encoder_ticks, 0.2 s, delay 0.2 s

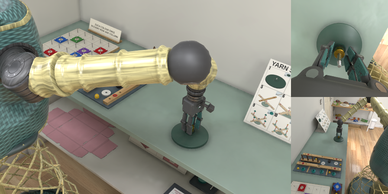R joints 124 52 26 112 -81 -50 -52, 651 -386 59, 0 0 -100, -99 -12 0, 41. Torso joints 687. Base. Camera -237 -1224 1109, 49 63 -60, 80 -60 2
3460,2644,2344,3320,1125,1474,1452,41,687,0,0,2048

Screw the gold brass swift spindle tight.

3448,2657,2365,3322,1108,1458,1050,41,687,0,0,2048
